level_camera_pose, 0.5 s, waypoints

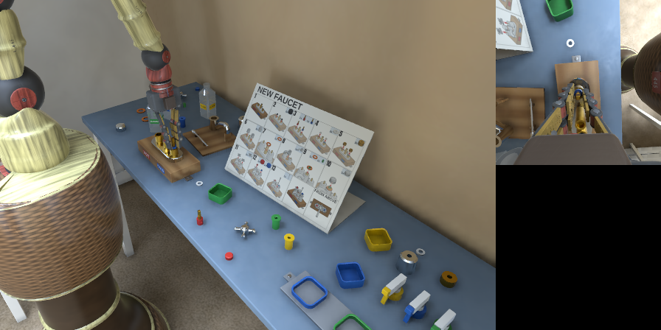R -243 708 1103, 8 99 -11, -81 0 -58, 16. Base. Camera 809, 0 59 81, 100 0 0
R439677526508599489419500442016 B500500500

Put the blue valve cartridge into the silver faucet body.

R439677526508599489419500442031
